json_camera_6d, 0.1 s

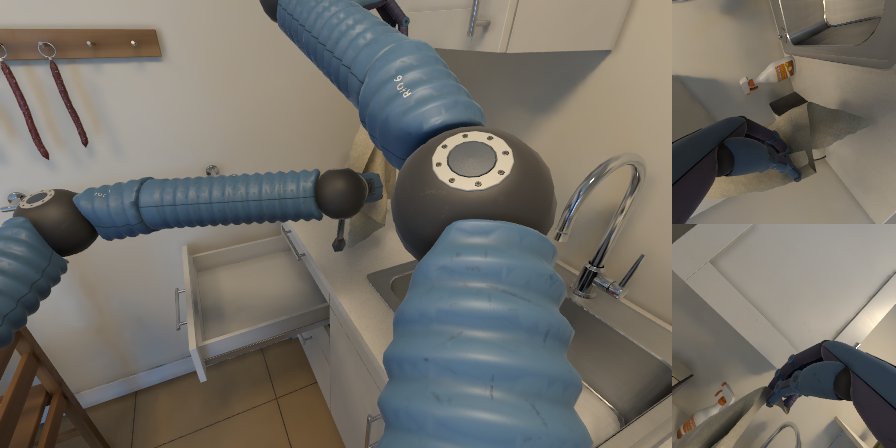R 110 -341 655, 61 51 61, 69 -72 -9, 1, tips 15 34 144, 23 50 142, 6 50 142, -10 45 137. L 26 -70 773, -36 -7 93, -92 20 -34, 0, tips 15 -37 144, 22 -50 142, 6 -51 142, -10 -46 137. Camera 1457, 0 -86 -51
{"right": {"position": [0.110, -0.341, 0.655], "rotation": [-0.396, -0.470, 0.788, 0.685, -0.723, -0.087], "gripper": 0.001, "thumb": [0.015, 0.034, 0.144], "index": [0.023, 0.050, 0.142], "middle": [0.006, 0.050, 0.142], "ring": [-0.010, 0.045, 0.137]}, "left": {"position": [0.026, -0.070, 0.773], "rotation": [0.159, 0.978, 0.134, -0.921, 0.195, -0.336], "gripper": 0.000, "thumb": [0.015, -0.037, 0.144], "index": [0.022, -0.050, 0.142], "middle": [0.006, -0.051, 0.142], "ring": [-0.010, -0.046, 0.137]}}

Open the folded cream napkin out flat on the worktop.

{"right": {"position": [0.116, -0.341, 0.660], "rotation": [-0.459, -0.454, 0.764, 0.663, -0.748, -0.046], "gripper": 0.000, "thumb": [0.016, 0.046, 0.143], "index": [0.022, 0.044, 0.139], "middle": [0.006, 0.047, 0.141], "ring": [-0.010, 0.044, 0.137]}, "left": {"position": [0.013, -0.075, 0.768], "rotation": [0.115, 0.988, 0.106, -0.962, 0.138, -0.237], "gripper": 0.001, "thumb": [0.016, -0.052, 0.142], "index": [0.021, -0.042, 0.139], "middle": [0.006, -0.047, 0.140], "ring": [-0.010, -0.045, 0.137]}}
